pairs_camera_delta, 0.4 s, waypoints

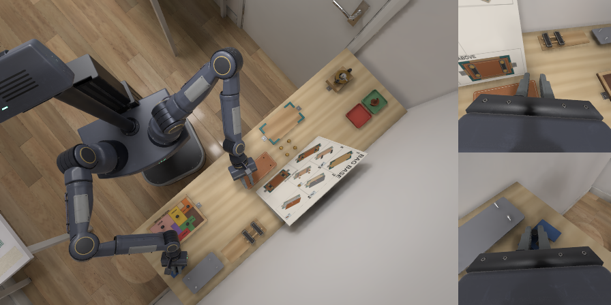R -240 551 1184, 1 82 57, -100 2 -1, 13. L 86 140 1135, 30 74 60, -91 42 -5, 21. Base. Camera 1256, 1 -10 -100

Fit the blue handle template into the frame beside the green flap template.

R: position x=+1 y=-3 z=-15 rotation rx=+0.0 ry=-0.1 rz=-0.4 grip=-13 | L: position x=+1 y=+0 z=+0 rotation rx=+0.2 ry=+0.2 rz=+0.6 | base forward=+0 left=-1 turn_left=-0.1
